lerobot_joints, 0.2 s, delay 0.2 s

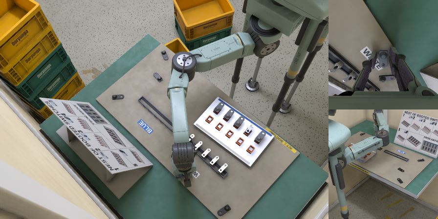R joints 28 98 -87 74 -84 95 -5, 829 102 28, 0 0 -100, 79 -62 0, 32. Torso joints 619. Base. Camera 1084 375 1376, -27 -35 -90, -68 73 -8
{"j1.pos": 27.7, "j2.pos": 97.5, "j3.pos": -86.7, "j4.pos": 74.0, "j5.pos": -83.9, "j6.pos": 95.3, "j7.pos": -5.0, "grip.pos": 27, "t1.pos": 619.2, "forward.pos": 0.0, "left.pos": 0.0, "turn_left.pos": 0.0}

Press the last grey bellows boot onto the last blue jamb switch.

{"j1.pos": 27.7, "j2.pos": 97.5, "j3.pos": -86.7, "j4.pos": 74.0, "j5.pos": -83.9, "j6.pos": 95.4, "j7.pos": -5.0, "grip.pos": 10, "t1.pos": 619.1, "forward.pos": -0.1, "left.pos": -0.1, "turn_left.pos": 0.0}
